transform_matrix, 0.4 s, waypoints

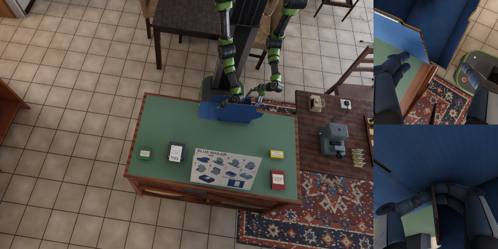R 551 -88 3, 32 -5 -95, 42 90 9, 0, tips 0 -12 123, 12 2 127, -12 1 128. L 420 123 79, 33 -45 -83, -91 -37 -16, 98, tips 0 59 145, 12 -56 147, -12 -57 146. Base. Camera 1498 -375 1797, -43 1 -90, -9 99 5
right matrix: -0.850 0.421 0.317 0.551 0.428 0.902 -0.052 -0.088 -0.308 0.092 -0.947 0.003; gripper: 0.000; thumb: 0.000 -0.012 0.123; index: 0.012 0.002 0.127; middle: -0.012 0.001 0.128
left matrix: 0.235 -0.913 0.334 0.420 -0.810 -0.373 -0.453 0.123 0.538 -0.164 -0.827 0.079; gripper: 0.098; thumb: 0.000 0.059 0.145; index: 0.012 -0.056 0.147; middle: -0.012 -0.057 0.146
base: 0.000 0.000 0.000

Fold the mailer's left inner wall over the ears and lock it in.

right matrix: -0.853 0.418 0.313 0.548 0.423 0.904 -0.057 -0.089 -0.307 0.084 -0.948 -0.010; thumb: 0.000 0.001 0.118; index: 0.012 -0.010 0.122; middle: -0.012 -0.011 0.122
left matrix: 0.182 -0.924 0.335 0.433 -0.832 -0.327 -0.449 0.123 0.524 -0.197 -0.829 0.077; gripper: 0.076; thumb: 0.000 0.047 0.145; index: 0.012 -0.044 0.147; middle: -0.012 -0.045 0.146
